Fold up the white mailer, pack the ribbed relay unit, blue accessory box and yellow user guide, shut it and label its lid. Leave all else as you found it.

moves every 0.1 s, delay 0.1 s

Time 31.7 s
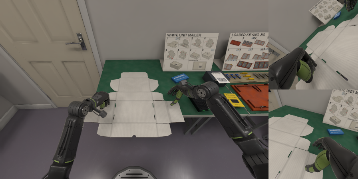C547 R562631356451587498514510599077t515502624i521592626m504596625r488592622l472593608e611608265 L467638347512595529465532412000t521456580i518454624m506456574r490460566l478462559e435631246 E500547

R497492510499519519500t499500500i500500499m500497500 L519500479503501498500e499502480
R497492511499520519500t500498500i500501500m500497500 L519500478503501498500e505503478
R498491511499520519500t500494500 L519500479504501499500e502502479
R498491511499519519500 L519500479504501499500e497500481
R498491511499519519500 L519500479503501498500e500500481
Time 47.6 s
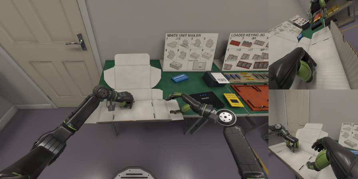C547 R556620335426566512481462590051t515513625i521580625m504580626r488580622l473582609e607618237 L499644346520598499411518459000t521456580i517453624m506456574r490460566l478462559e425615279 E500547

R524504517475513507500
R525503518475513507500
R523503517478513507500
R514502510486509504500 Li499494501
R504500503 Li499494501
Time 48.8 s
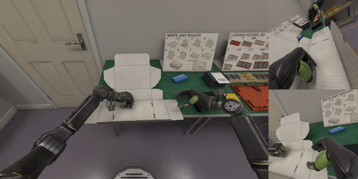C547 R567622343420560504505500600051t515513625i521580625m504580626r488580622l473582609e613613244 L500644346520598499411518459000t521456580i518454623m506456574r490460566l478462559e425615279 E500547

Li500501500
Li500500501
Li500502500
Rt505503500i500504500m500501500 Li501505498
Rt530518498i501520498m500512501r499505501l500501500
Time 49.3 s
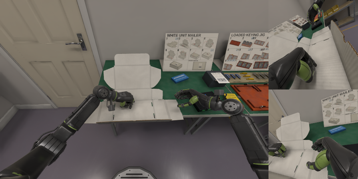C547 R567622343420560504505500600051t515513625i521580625m504580626r488580622l473582609e614613244 L500644346520598499411518459000t521456580i518455624m506456574r490460566l478462559e425615279 E500547

Rt550541486i503540491m500535500r499517500l497508498
Rt547560468i505552477m500556489r497540494l492522491 Li500503498
Rt518567456i504540476m501556477r496552481l490531484
Rt489554461m501536477r496542477l492527483
Rt484528480i501508491r498522483 Li500503499
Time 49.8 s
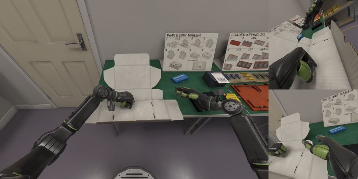C547 R567622343420560504505500600041t573585586i526638603m504644611r484630611l464610598e613613244 L500644346521598499411518459000t521456580i518455623m506456574r490460566l478462559e425615279 E500547

Rt491507497i499499500m500503497 Li500503499
Rt498493507i494478518m499483513r500493506l499499500 Li501504498
Rt494479513i491445530m499429520r502453521l502480512 Li501506497
Rt483466511i493421522m501400487r505411503l510439508
Rt471457501i498429506m502419458r507413463l515426480 Li501505498
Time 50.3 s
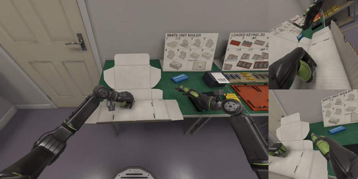C547 R567622343420560504505500600000t554588587i518604624m503602625r484611618l463605599e613613244 L500644346521598499411518459000t521456580i518455623m506456574r490460566l478462559e425615279 E500547

Rt473464493i500460497m503465457r506450447l512447461 Li501506498
Rl508482464 Li501507497
Rt491492495i500496499m500498493r500499488l503498483 Li502509496
Rt495497497i500498499m500500495r500500497
R497505511t497498498i500497499 Li502509495
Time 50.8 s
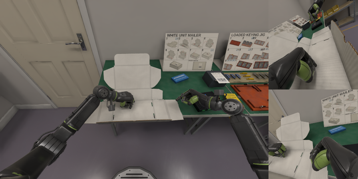C547 R567622343420560504505500600000t523546582i517550625m506543577r490540567l477539561e613613244 L500644346521598499411518459000t521456580i518456623m506456574r490460566l478462559e425615279 E500547

R494517530l500500499
R493526544
R492529548
R491526549500502498500 Li501503499
R487519551500504496500
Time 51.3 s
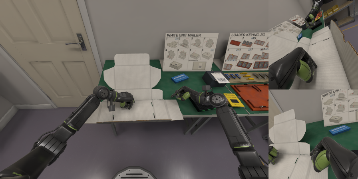C547 R564634362420560503504501600000t521544580i517547624m506544574r490540566l477539560e603615264 L500644346520598499411518459000t521456580i519463619m506456574r490460566l478462559e425615279 E500547

R480513541500504495500
R470510521
R470505501501501497500
R478496488501500499500 Li500501499
R486489478500498501500 Li500501500
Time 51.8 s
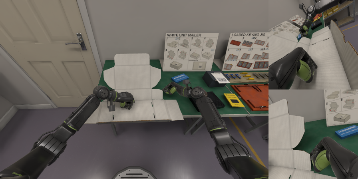C547 R552640374423564506508500600000t521544580i517547624m506544574r490540566l477539560e595617271 L500644346520598499411518459000t521456580i519463620m506456574r490460566l478462559e425615278 E500547

R492483470500496503500 Li500501500
R488481468500496504500i500501500 Li500499500
R479484471500496503500 Li500502499
R469488480500495502500 Li500500499
R462494489500494501500i500502501 Li499499501
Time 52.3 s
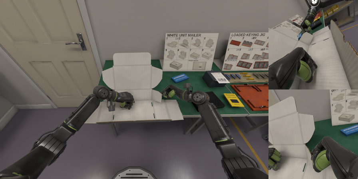C547 R544632360420560501502501600000t521544580i517547624m506544574r490540566l477539560e598619263 L499644346520598499411518459000t521456580i520463619m506456574r490460566l478462559e425615279 E500547

R460501499 Li500501500
R462509507500500500500 Li500499501
R471512508
R486506505500501500500 Li498495502
R497501501i499501500 Li499497501
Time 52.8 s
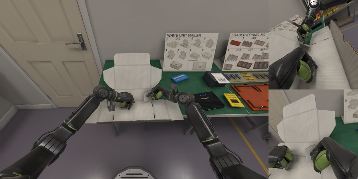C547 R526635361420560498498501600000t521544580i517548625m506544574r490540566l477539560e589622267 L500644346520598499411518459000t521456580i519463620m506456574r490460566l478462559e425615279 E500547

Li499496502
Li498494503
Ri499503501 Li498493503
hold
Li497493503
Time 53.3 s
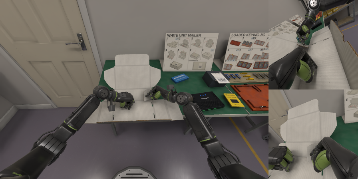C547 R526635361420560499499501600000t521544580i517547624m506544574r490540566l477539560e589622267 L500644346520598498410518459000t521456580i519463620m506456574r490460566l478462559e425615279 E500547

Li497492503
hold
Li497492504
hold
hold
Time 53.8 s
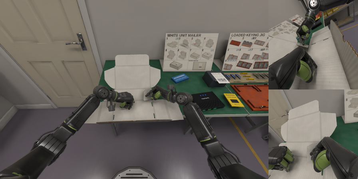C547 R526635361420560499499501600000t521544580i517549625m506544574r490540566l477539560e589622267 L500644346520598498410518459000t521456580i519462620m506456574r490460566l478462559e425615279 E500547

Li497492503
hold
Ri499500500 Li497491503
Ri500500499 Li497491504
R501499500
Ri500499499 Li497492504
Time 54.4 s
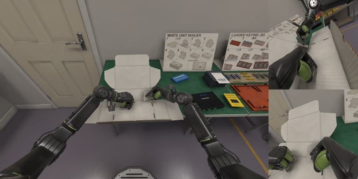C547 R526635361420560499499501600000t521544580i517547624m506544574r490540566l477539560e589622267 L500644346520598498410517459000t521456580i519462619m506456574r490460566l478462559e425615279 E500547

hold
Ri499502501 Li497493503
Ri500500501
R502499499i499501501
R514493494500499500500i500498500 L499508498i498493503
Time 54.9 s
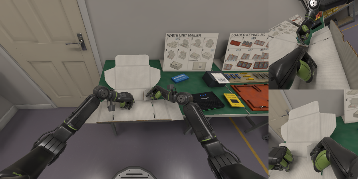C547 R527635361420560499499501600000t521544580i517548624m506544574r490540566l477539560e590622267 L500644346520598498410517459000t521456580i519462619m506456574r490460566l478462559e425615279 E500547

R527487490500498500500i500501500 L499509498i498494503
R534489496
R536497504500500500500
R536502501500502500500 L498509498i498494503
R535503490500504500500e514499481
